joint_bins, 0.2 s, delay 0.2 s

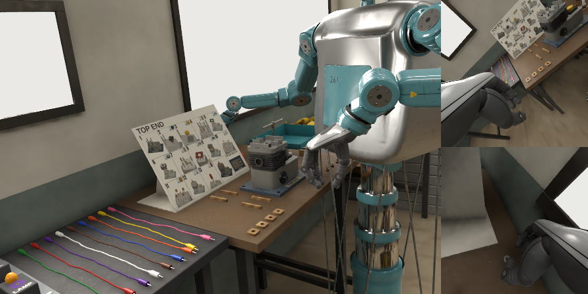R joints -19 42 33 87 58 -56 -4, 323 -584 43, 0 17 -99, 93 -37 -7, 16, tips 17 25 106, 17 69 107, 6 44 75. L joints 32 72 -38 120 83 -56 -18, 390 269 191, 0 0 -100, -57 82 0, 18, tips 15 -30 124, 21 -63 126, 4 -63 126. Torso joints 424. Base. Camera 861 903 498, -34 -90 -26, -92 37 -10

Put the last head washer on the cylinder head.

129 127 123 125 124 137 119 43 128 128 128 128 128 128 128 128 128 128 128 128 128 128 128 128 49 128 128 128 128 128 128 128 128 128 128 128 128 128
